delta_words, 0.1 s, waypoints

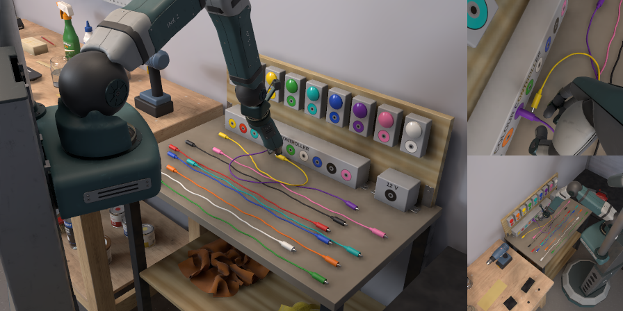R 92 732 1326, -9 61 78, 51 70 -49, 7, tips 17 31 107, 18 63 108, 7 44 74. Base. Camera 1656, 0 51 86, 100 1 0

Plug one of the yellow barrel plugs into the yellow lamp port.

R right 34 down 9 away 32 cw 1 open 1t500500500i500500500m500500499 B500500500
